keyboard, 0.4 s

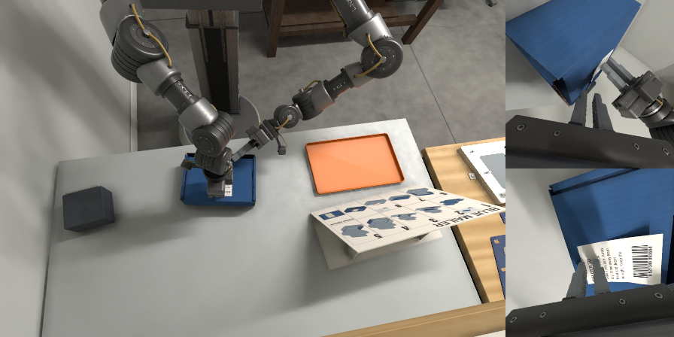R -70 820 232, 0 99 -14, 0 14 99, 12. L -20 801 340, -77 33 -55, -1 -87 -50, 11. Base. Camera 910, 4 94 35, 100 -4 0

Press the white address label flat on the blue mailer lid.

L> d64 r35 w28
